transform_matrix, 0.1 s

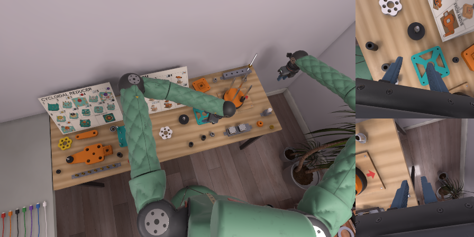R 936 -438 180, 1 0 -100, 33 -94 0, 28. L 629 49 172, 11 44 -89, 97 -23 0, 52. Base. Camera 170 178 1329, 35 3 -94, 8 -100 0
right matrix: 0.942 0.334 0.006 0.936 0.334 -0.942 -0.002 -0.438 0.005 0.004 -1.000 0.180; gripper: 0.028
left matrix: 0.207 0.972 0.110 0.629 0.865 -0.234 0.445 0.049 0.458 0.003 -0.889 0.172; gripper: 0.052
base: 0.000 0.000 0.000

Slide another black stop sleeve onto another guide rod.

right matrix: 0.942 0.334 0.006 0.936 0.334 -0.943 -0.002 -0.438 0.005 0.004 -1.000 0.180
left matrix: 0.055 0.998 0.028 0.610 0.903 -0.062 0.425 0.089 0.426 0.002 -0.905 0.170
